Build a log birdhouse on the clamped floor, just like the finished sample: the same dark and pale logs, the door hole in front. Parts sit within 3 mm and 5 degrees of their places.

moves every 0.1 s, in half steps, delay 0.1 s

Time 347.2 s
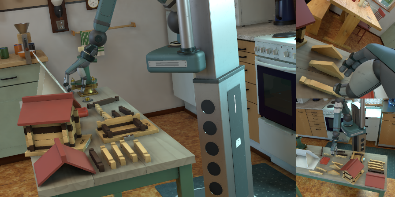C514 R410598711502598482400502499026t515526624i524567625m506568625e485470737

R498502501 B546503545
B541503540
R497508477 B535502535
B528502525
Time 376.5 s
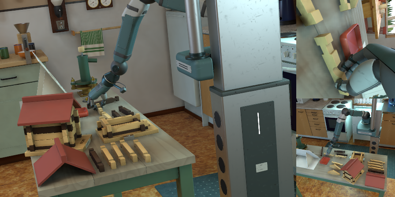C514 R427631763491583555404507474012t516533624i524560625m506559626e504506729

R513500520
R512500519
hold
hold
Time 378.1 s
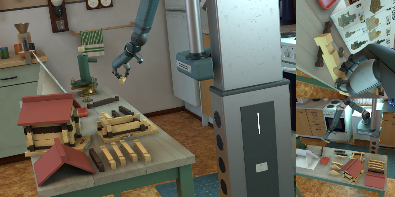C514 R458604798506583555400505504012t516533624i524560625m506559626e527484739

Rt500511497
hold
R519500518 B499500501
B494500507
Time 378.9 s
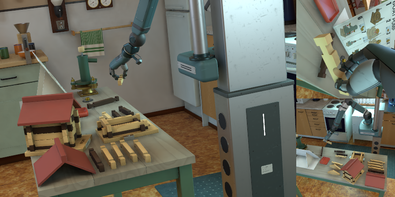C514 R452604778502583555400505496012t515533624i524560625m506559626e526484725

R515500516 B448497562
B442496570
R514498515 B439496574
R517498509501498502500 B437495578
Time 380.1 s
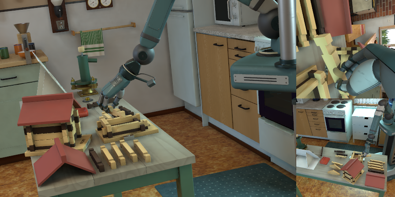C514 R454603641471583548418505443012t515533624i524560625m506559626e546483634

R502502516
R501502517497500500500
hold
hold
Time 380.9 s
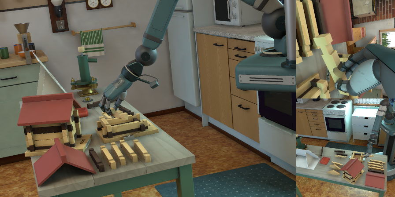C514 R455604639472583548418505443012t515533624i524560625m506559626e547483633

R523508568500510500500
R532514597499516498500
R541516615499518498500
R550518623500520497500
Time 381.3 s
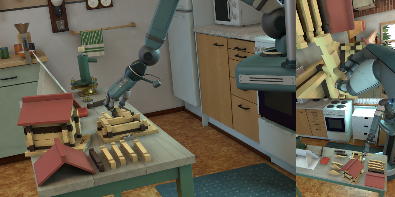C514 R460606655478583550412505452012t515533624i524560625m506559626e547483640

R556520624500520497500
R556526618500520500500
R555534607500516500500
R542538576500510500500
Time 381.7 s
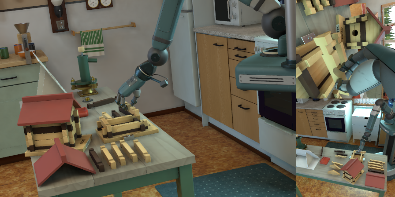C514 R470612675486583553406507465012t515533624i524560625m506559626e547485649

R528536549500506500500
R517522532
hold
hold
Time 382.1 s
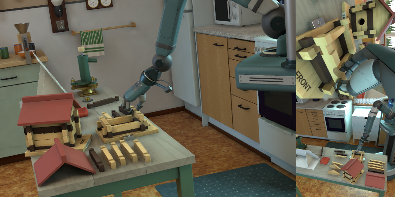C514 R473617679488583554405507468012t515533624i524560625m506559626e545488652

R510500520
hold
R509502518499498498500
R509506518
R509512518500498500500
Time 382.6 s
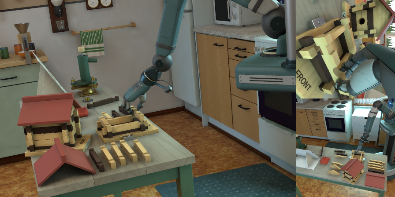C514 R473617679489583554406508468012t515533624i524560625m506559626e545489652

R509516518
R509516518
R509512518
R509510518
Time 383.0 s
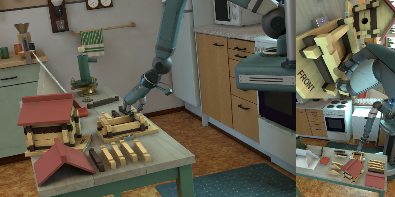C514 R473620679488583554406508467012t515533624i524560625m506559626e544491653

R509508518t500508498i500496499m500495498
Rt500503499i500499499m500498499
R511502517t500499500i500501500m500501500
Rt500497500i500503500m500503500
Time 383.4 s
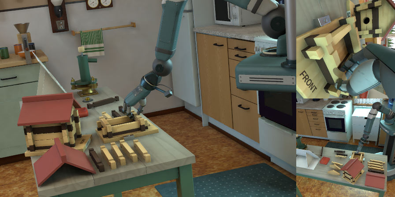C514 R473621679488583554406508468013t515532625i524560625m506560626e543492653

Rt500495500i500505500m500505500
Rt500494500i500507500m500508500
Rt500496500i500504500m500505500
hold
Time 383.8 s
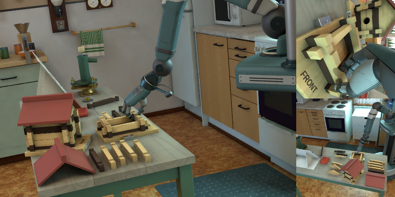C514 R473621679488583554406508467025t515527625i524567625m506566626e543492653

hold
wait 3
R508476517
R507452509497498502500
R504448482492500503500
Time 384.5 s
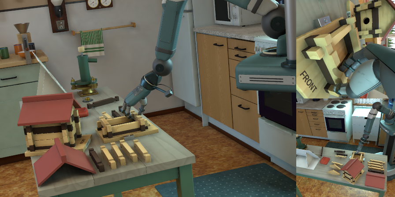C514 R472618679488583554406508467026t515526625i524567625m506567626e546488652

R502460453485500507500
R500478424479502509500
R501494403475502510500
R503508394473502508500
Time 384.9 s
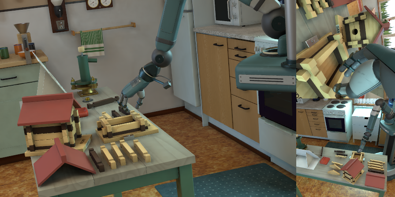C514 R471611663485588545405500469026t515526625i524567625m506567626e548483643

R508516393472502509500
R517520391471502508500
R521520390472502506500
R526520394471502505500
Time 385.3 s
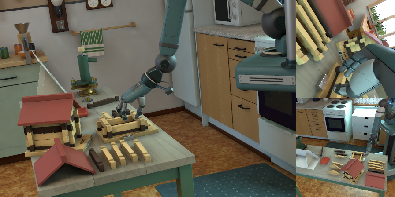C514 R472614638481594528405489472026t515526625i524567625m506567626e545484633

R526522404472502504500
R524524426478500502500
R519526452486500501500
R511518479
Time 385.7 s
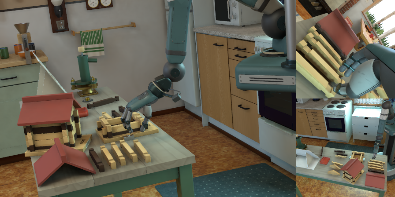C514 R477619618479597512405482476026t515526625i524567625m506567626e543487625

hold
hold
R502500506498500501500
hold
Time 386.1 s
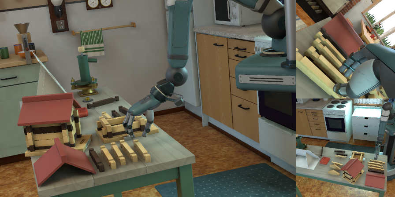C514 R477620616479597510405482476026t515526625i524567625m506567626e542488624

hold
hold
hold
R511510491511484507500
R516522475521470514500
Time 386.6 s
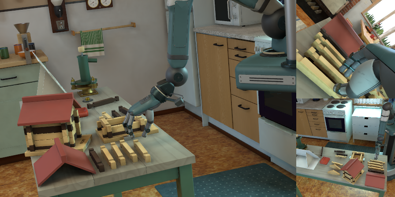C514 R478621614476596512406480472026t515526625i524567625m506567626e542489623

R516532472522470516500
R514538479517476512500
R510542490511486507500
R504540499t500507500i500496500m500494500
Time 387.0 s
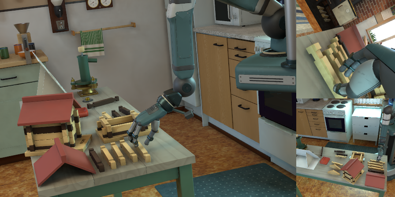C514 R480628609466592519414478454026t515526625i524567625m506567626e537497619

R504526505
Ri500496500m500494500
Rt500505500i500495500m500494500
Rt500501500i499500500m500494500
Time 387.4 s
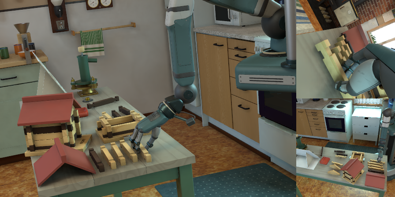C514 R480631609465592519414478453015t515532625i524563625m506561626e535500618

Rt500502499i500499500m500499499
Rt501507498i499498499m500498498
Rt501512497i500496499m500497498
Rt501512497i499495499m500495498
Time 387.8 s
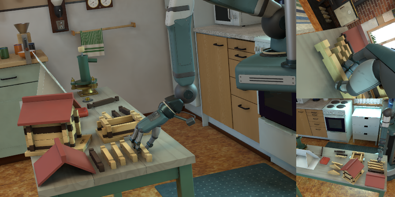C514 R480631609466592519414478453013t515533625i524562625m506560625e535500618

hold
Ri499494498m499494497
hold
hold
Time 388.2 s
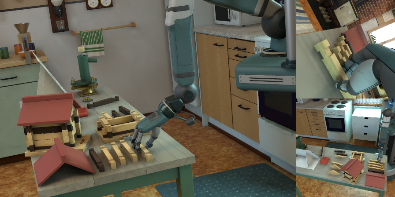C514 R480631609466592519414478453012t515533625i523561625m506559625e535500618

hold
R508482504503496500500
R518464504510490500500
R541460501524476499500
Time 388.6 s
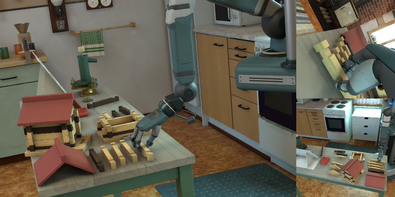C514 R481628609465591521416479450012t515533625i523561625m506559625e537496618

R559468497536466497500
R564482498539462495500
R560494499536464495500
R546512500526472498500
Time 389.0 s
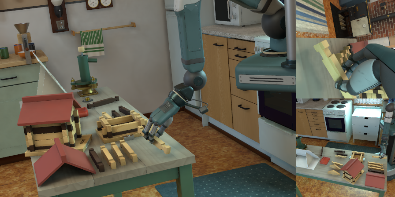C514 R493623608460585535432498427012t515533625i523561625m506559625e543488616

R528526504516482498500
R511534507t500512496i500496499m500495499
R501534507503498500500
R496528508
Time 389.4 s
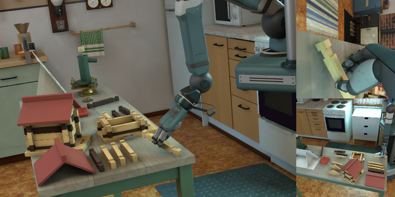C514 R496628608457582538438504422012t515534624i524561625m506560626e540493614

R498522507
R501516507
R501506504
R505480496500498500500
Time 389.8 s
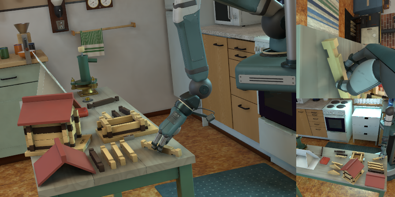C514 R495631608457582539438504422012t515534624i524561625m506560626e538496614

R511454481500492497500
R528436451504482495500t501510497m500493497
R543430421507472492500
R555432404507466489500
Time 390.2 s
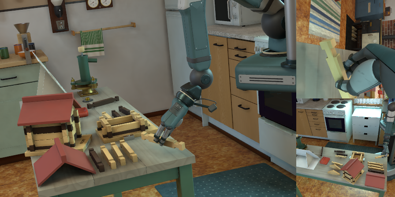C514 R500619598456582536448509415012t515534624i524562625m506560626e549483610

R564438400509466488500
R571440399509464488500
R575442404510466490500
R569450416507470492500
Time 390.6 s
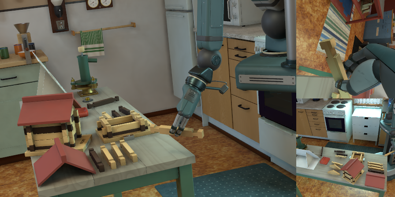C514 R513606579454584530471518406012t515534624i524562625m507560626e568470606

R558462435506478495500
R539480459505486496500
R523494477
R513500487500500500500
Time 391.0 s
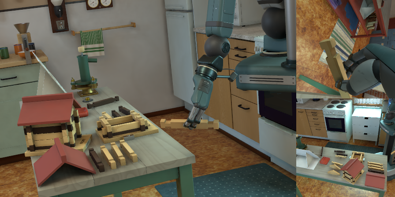C514 R519601571453584527483522404012t515534624i524562625m507560626e576466606

R510500490
hold
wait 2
R511502489500500500500
R512502486
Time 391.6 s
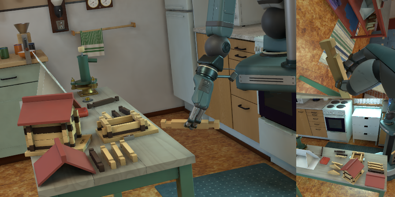C514 R519601571453584527483521404012t515534624i524562625m507560626e576466606

R513500485
R513500485500500500500
R513500485
R513502487500500500500
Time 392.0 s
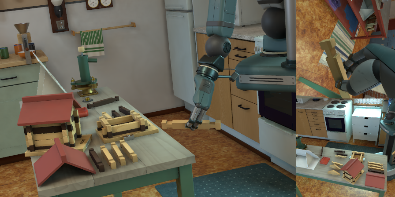C514 R520601569454585526484521404012t515534624i524562625m507560626e577466606

R511502489
hold
R511500491
hold
B501500498
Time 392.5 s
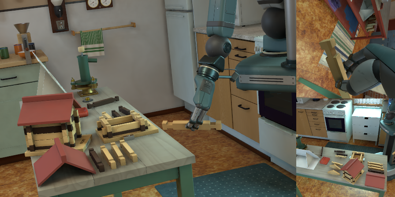C514 R520601569454585526484520403012t515534624i524562625m507560626e577466605

B507500493
B517500485
B529500479
B540500475
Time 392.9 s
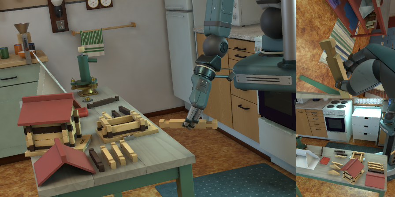C514 R515601576455585528479521404012t515534624i524562625m507560626e571466612

B549499468
Ri499495499m499492496 B556499460
B561499454
R508500494 B565498449
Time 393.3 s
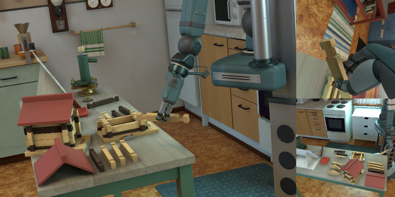C514 R494601604459585533468520408012t515534624i524562625m506560626e553466634

B568498444
B568498444
B565498445
B561498447
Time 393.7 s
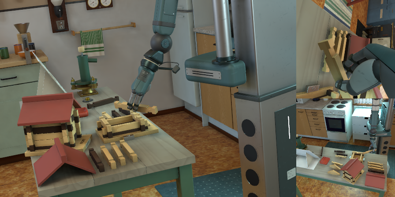C514 R472601646465585540453521414012t515534624i524561625m506559625e536466666

B554499453
B547499459
B539500464
B530500473
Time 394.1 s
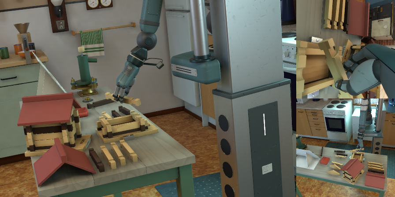C514 R461601679471585544441521422012t515534624i524561625m506559625e527466689

B518500483
R501500504 B508501493
B507501503
Rm500494497 B515501513
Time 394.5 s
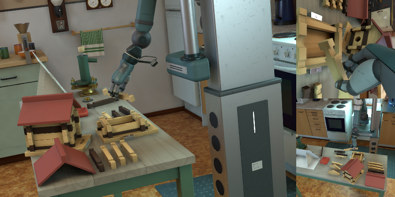C514 R458601688472585545439521424012t515534624i524561625m506559625e524466695

B527501524
R500502513 B539502535
B548502544
R502502506 B555503549
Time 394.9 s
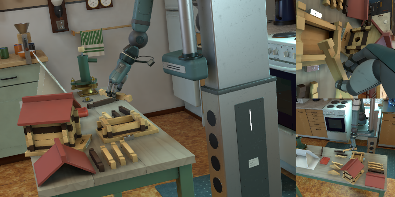C514 R453601690468585543445521419012t515534624i524561625m506559625e517466705

B561503555
B566504559
B568504561
B568504561
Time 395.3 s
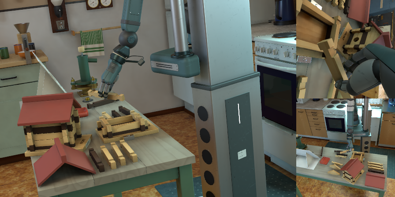C514 R442601694462585537460521411012t515534624i524561625m506559625e503466719

B566504559
B562504556
B556503550
B549503542
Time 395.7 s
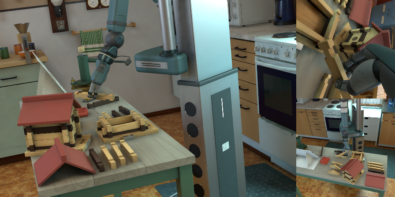C514 R430601696456585530476521405012t515534624i524561625m506559625e486466731

B540502535
B530501526
R498500507 B519501515
B508501507
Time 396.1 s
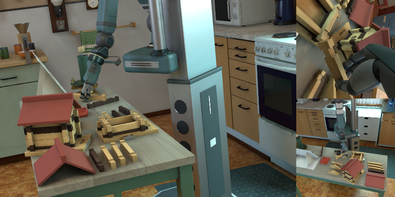C514 R423601697453585525485521403012t515534624i524561625m506559625e477466736

hold
hold
hold
hold
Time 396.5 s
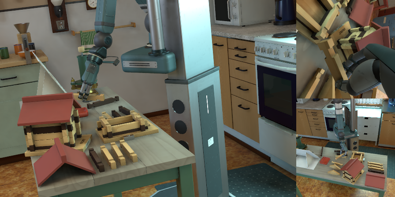C514 R423601697453585525485521403012t515534624i524561625m506559625e477466737

hold
hold
hold
hold
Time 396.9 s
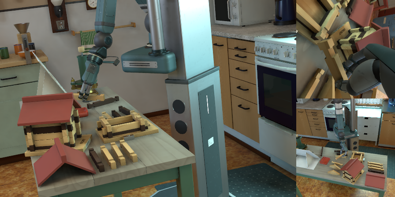C514 R423601697453585525486521403012t515534624i524561625m506559625e477466736

R498464507 B500500500
R498428507
R501410507
R499418508
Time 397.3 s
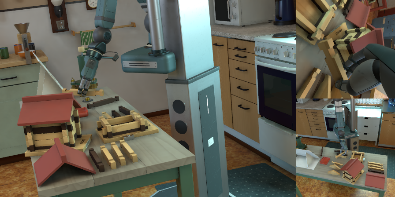C514 R423591696453585525486521403012t515534624i524561625m506559625e487461745

R496450508
R496482508
hold
hold
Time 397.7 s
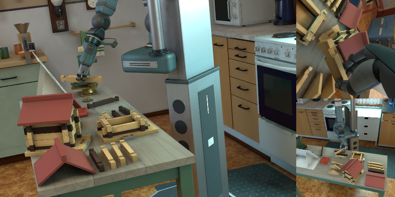C514 R423582697453585525486521403012t515534624i524561625m506559625e492459749

hold
B500500501
B502500508
B506500522
R498500507 B511500538
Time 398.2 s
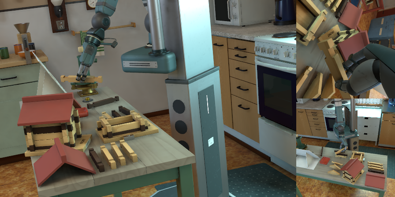C514 R423582695453585524487521403012t515534624i524561625m506559625e491459749

B515501552
Ri499495498m500495498 B518501562
R496500505 B519501567
R496500505500498500500 B520501568
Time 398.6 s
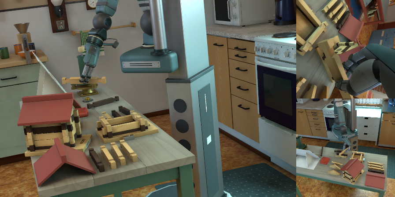C514 R429582684449585516503521402012t515534624i524561625m506560625e486459748

B519501568
B517501562
B515501553
R498502501 B510501542
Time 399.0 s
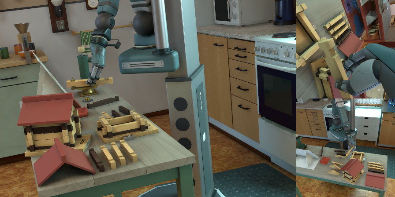C514 R436582673447585506522521405012t515534624i524561625m507560625e481459745

B506500526
hold
R515504486501502502500
hold
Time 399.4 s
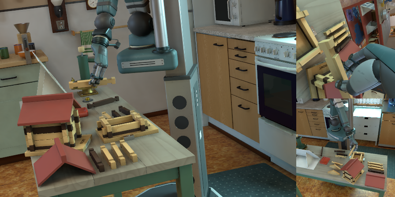C514 R437582669447585503529521406012t515534624i524561625m507560625e479460742

hold
hold
hold
hold
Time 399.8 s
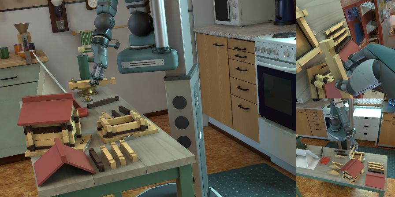C514 R437582670447585503528520406012t515534624i524561625m507560625e479460742

hold
R525486490498500501500
R539480482496498501500
R564506471492494499500
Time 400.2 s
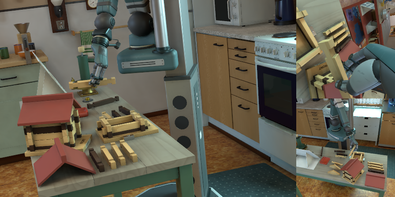C514 R439581668447585501529519406012t515534624i524561625m507560625e480459744

R585544459488492497500
R600576453485490494500
R605596459485490494500
R596606471486490495500
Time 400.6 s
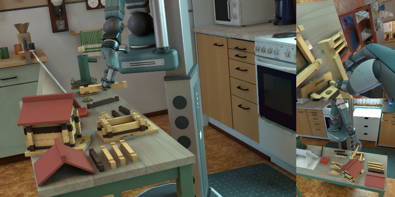C514 R453591661451586490535510407012t515534624i524561625m507560625e479464729

R582608479489492496500
R560592486492496496500
R541568494496498498500
R526536498
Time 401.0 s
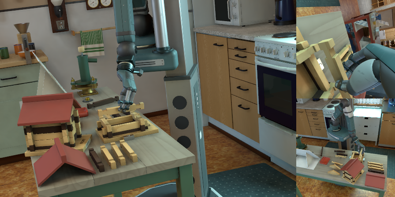C514 R463611657454587483540503408012t515534624i524561625m507560625e478477708

R522512498
hold
hold
hold
